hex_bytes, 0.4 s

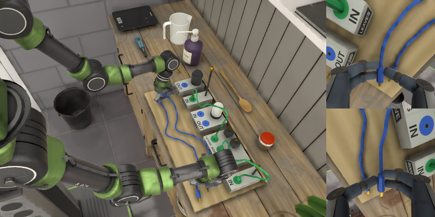R 198 1042 369, 21 98 7, 97 -21 7, 10, tips 0 -14 129, 12 12 131, -12 13 131. L 30 1042 823, 17 98 12, -69 20 -69, 9, tips 0 13 129, 12 -12 130, -12 -14 131. Base. Camera 1099, 1 81 58, 100 -2 0

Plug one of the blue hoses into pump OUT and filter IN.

91B8EB54646FAC5B67FFF8008008008008008008008007F38646D8540B52A8747FFFF8007F97F38008127FE80080E7F7800800800
